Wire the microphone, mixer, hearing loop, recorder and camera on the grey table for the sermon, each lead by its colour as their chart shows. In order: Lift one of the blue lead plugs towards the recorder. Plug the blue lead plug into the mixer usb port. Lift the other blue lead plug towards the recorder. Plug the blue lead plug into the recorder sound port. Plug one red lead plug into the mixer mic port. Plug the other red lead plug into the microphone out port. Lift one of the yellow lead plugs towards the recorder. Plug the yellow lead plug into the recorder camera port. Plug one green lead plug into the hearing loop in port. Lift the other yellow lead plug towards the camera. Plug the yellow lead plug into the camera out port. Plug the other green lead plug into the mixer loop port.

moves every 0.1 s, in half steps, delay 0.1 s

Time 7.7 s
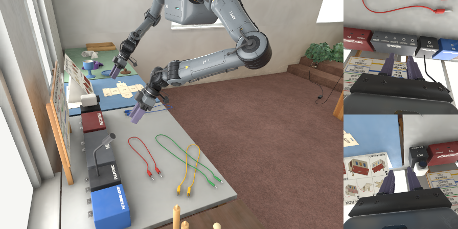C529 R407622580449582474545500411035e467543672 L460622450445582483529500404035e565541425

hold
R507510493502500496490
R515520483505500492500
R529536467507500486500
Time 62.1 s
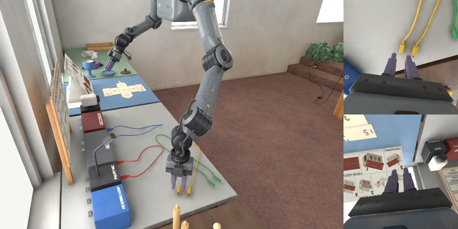C529 R395618601449582473546499411018e468550691 L509664396498600491598500482026e544560460

L500528500500502500500
L500530500
L499526498
L499518498
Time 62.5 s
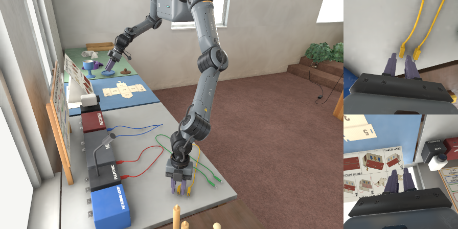C529 R395618601449582473546499411018e468550691 L508670396499600492598500482026e540561460

L502512499
L500506500
hold
hold
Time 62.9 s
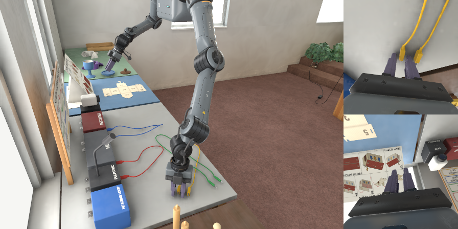C529 R395618601449582473546499411018e468550691 L508673396499600492598500482026e537561459

L502500499500500500474
hold
hold
hold
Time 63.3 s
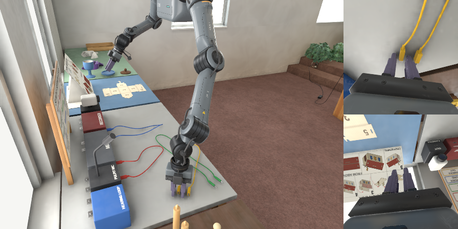C529 R395618601449582473546499411018e468550691 L509673396499600492598500482025e536561459

hold
hold
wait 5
L499500503
hold
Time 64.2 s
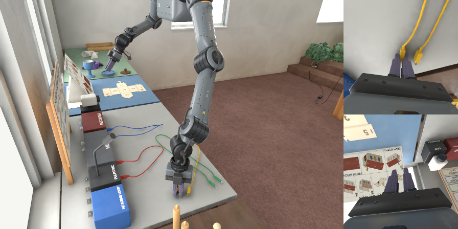C529 R395618601449582473546499411018e468550691 L508673396499600492598500482010e536561459

hold
L502500499
R502500499500500500520 L502498499
R503502493497500499500 L500488500
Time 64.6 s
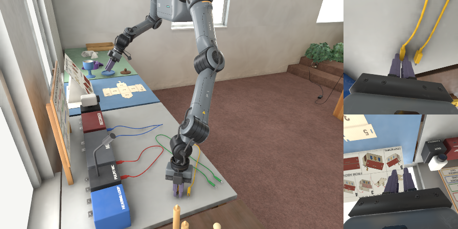C529 R395618601449582473546499411018e468550691 L509673396499600492598500482010e537561459

R506506487494498499500 L500476500
R514510477492496498500 L498458504
R519512466489496498500 L494444509499502503500
R524516456486496497500 L480442525502506506500
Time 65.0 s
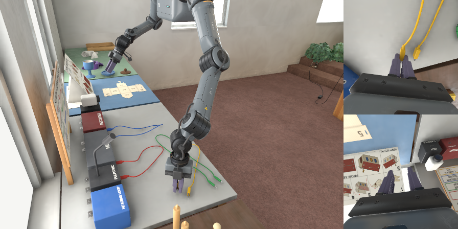C529 R397619598451581469547495412038e469552690 L508666397498600491598500481010e542561460

R526518452484494498500 L465448545502508511500
R525518450484492498500 L448462567503512515500
R528518451483494497500 L436478589505518518500
R527516449482494498500 L427488600504520521500
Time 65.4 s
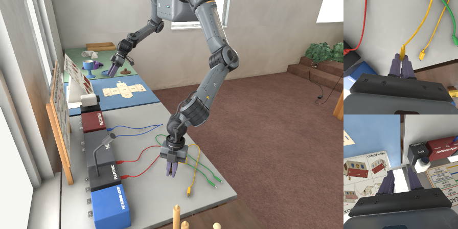C529 R403623587454578457551484416038e472556686 L500656408489599493596508474010e553561467

R527516449482494498500 L422490604504520521500
R528518451483494497500 L422490604504522521500
R527518449483494497500 L422490604504522524500e513514542
R527518449482492498500 L423490605504522524500
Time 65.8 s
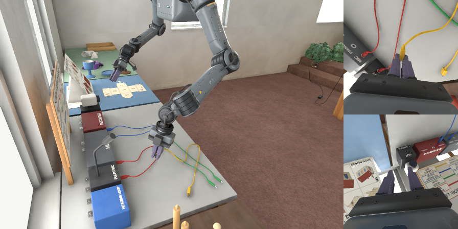C529 R409627576458572445554472421038e475561681 L483654431473596499588524459010e557566477

R529516450482492498500 L423490605504522521500
R529516453483494497500 L422490604504520521500
R528516451483494497500 L424488602504520524500
R527518449482494495500 L425488604504520524500
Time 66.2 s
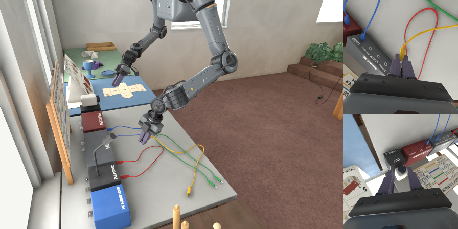C529 R415631564462565434557460428038e478565676 L466651454458591507575539447010e558569486

R527518449481494496500 L426488606503520522500
R528516451482494498500 L425488604503522522500
R529516453483494497500 L426488603504522521500
R528516451483492497500 L425486604504520521500
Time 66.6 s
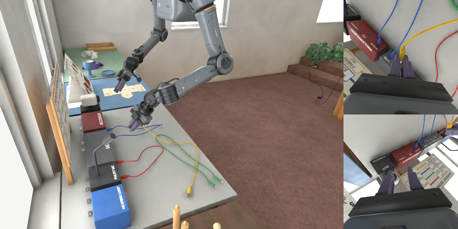C529 R421635553467556424559450437038e480569669 L450649478445582517558552437010e556573495

R526516452483492497500 L425486604503520522500
R527516454483494497500 L427488605503520522500
R528516451483494497500 L430488601504520521500
R528516451483494497500 L438488591503518519500
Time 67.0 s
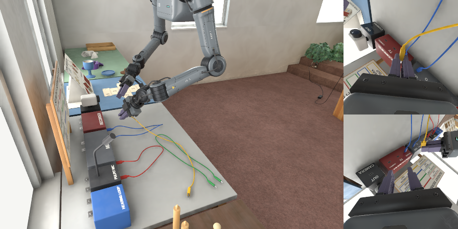C529 R427638543472547416561441447038e480573662 L434646501436572528539561431010e549576502

R523516451484494498500 L446490578504516517500
R517516453487496499500 L462492556503512512500
R510516453492496498500 L476494532500506507500
R503516453494498499500 L489498517499502503500
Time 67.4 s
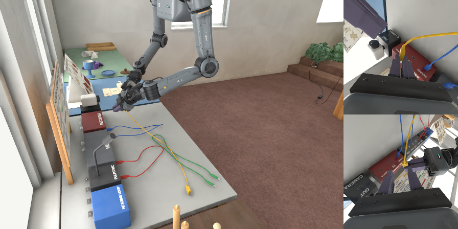C529 R431642532476537410562435456038e480577653 L423644516432564536524566429010e542579506

R495518456
R494516461
R493512467
R495510477
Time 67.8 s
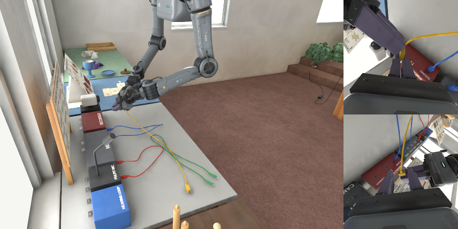C529 R430645522477536410562434458038e477579643 L423644517432563536524566429010e541579507

R496508486500498500462
hold
R499500498
R500500500
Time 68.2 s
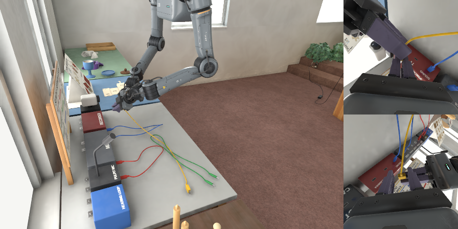C529 R429647520478536409562434458038e475580639 L423644517432563536524566429010e541579507

hold
hold
hold
hold
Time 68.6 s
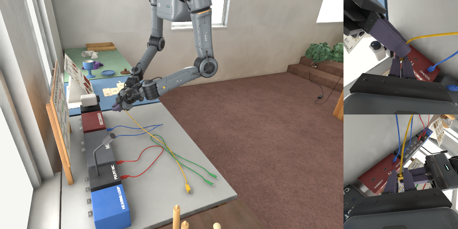C529 R429647519478536409562434459019e475580639 L423644517432563536524566429010e541579507

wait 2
L502498499500502500510
L502498499500502500509
hold
R498502501502500499500
hold
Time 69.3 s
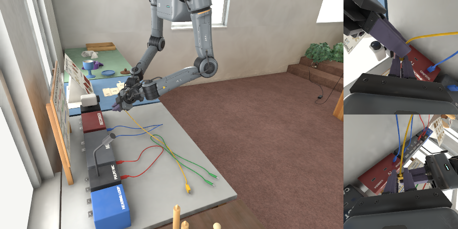C529 R429647519477536409562434458019e475580639 L423644517432563537523566429010e541579507

R500498500
L503498498
L509492496
L518482488
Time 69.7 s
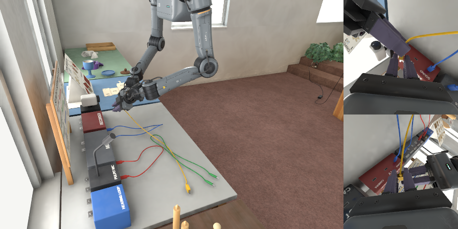C529 R429647520478537410562434458019e475580639 L423643517432563537523566429019e542579506

R500500500503502501500 L528474477494500499500
R498504501510506501500 L537466462488500496500
R496510505518510502500 L543458445480500494500
R492514510531514504500e519500500 L546454427468500492500
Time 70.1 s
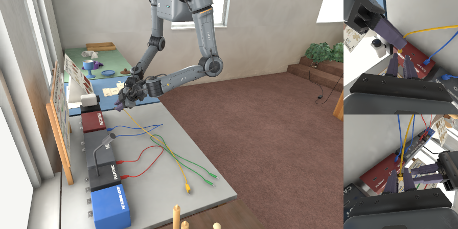C529 R429647520477538411562435456019e476580639 L428639513432565535524564427019e548577504

R488516515545520507500e525502491 L546454413459500489500
R485520517553524508500 L545454404454500487500
R484522520558526508500 L544452399449500488500e541476468
R485522521559528507500 L540454407452500488500e536476471
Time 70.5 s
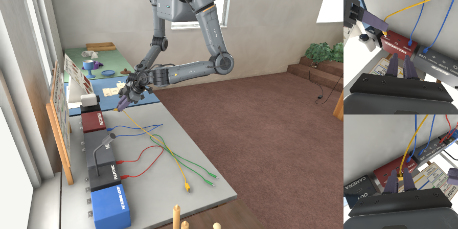C529 R426651523463562431556456430019e481580636 L439628494438578513528537411019e558572497

R483524521557526506500 L535462422460500490500e530476473
R477528513547522505500 L526470438468500492500
R469536504534516504500 L515480457480500494500
R463538498523510502500 L509488477488500496500
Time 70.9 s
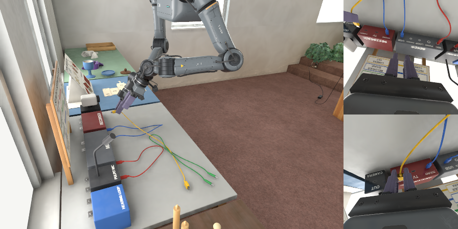C529 R422656527451581468542490410019e482581620 L446619476444582488529506404019e565567491

R464536492
R472528490503502501500
R481518493
R490508495 L499500498
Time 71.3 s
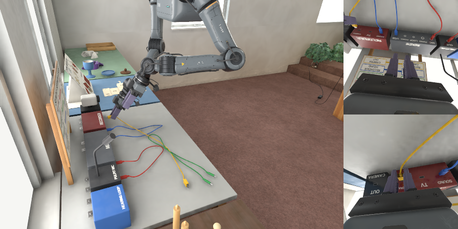C529 R416664526449583479537500407019e476579608 L448617473446582484529500404019e566566489

R494502499
hold
hold
hold
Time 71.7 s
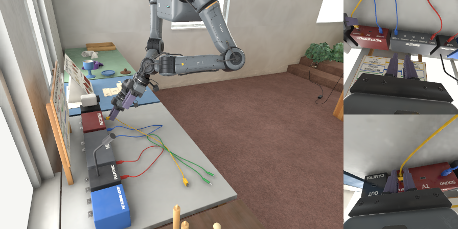C529 R414665525448583479537500407019e475579607 L448618473445582484529500404019e566566489

R499500498
R493498497500498500500
R490498495
R490498495
R491498494
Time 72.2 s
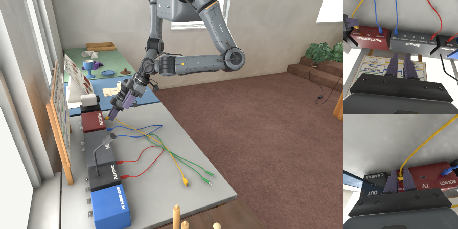C529 R412665525449583479538500407019e474579607 L448618473445582484529500404019e566566489

R491498497
R488498496501500502500
R485496495
R482496495
